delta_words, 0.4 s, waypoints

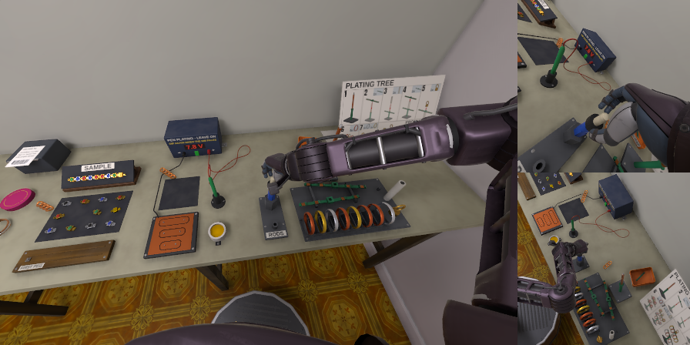R 38 415 308, -5 100 3, -44 -5 90, 37, tips 13 15 104, 20 64 105, 4 64 105, -9 35 51, -18 33 47. Base. Head 7 51. Camera 562, 0 78 63, 100 0 0

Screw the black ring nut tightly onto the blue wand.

R right 1 down 17 away 1 tipnear 1 ccw 24 tipright 3 open 1t500500500i500500500m500500500r500499503l501500503 B500500500
